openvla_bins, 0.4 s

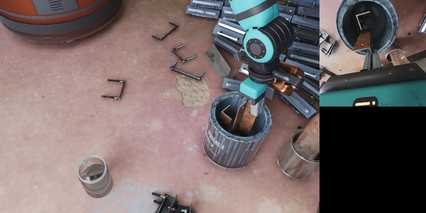R 264 10 775, 13 70 71, 74 -54 40, 3. Camera 872, 0 -59 -80

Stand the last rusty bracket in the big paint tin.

130 156 164 130 126 129 8
